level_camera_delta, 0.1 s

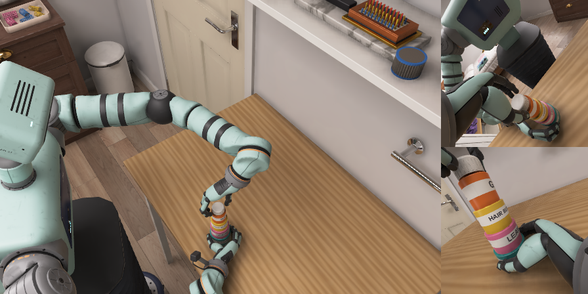R -46 1042 569, -33 37 87, 93 0 36, 52, tips 14 8 105, 19 72 105, 4 73 105. L -47 900 570, 0 100 1, 90 0 43, 39, tips 13 -13 105, 18 -65 106, 3 -65 105. Base. Camera 1062, -3 76 65, 100 4 0

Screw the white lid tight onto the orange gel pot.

R500502500500500500485t501532493i498478497m500488498 L501500500499455499492t500496500i500506500m500504500 B500500500
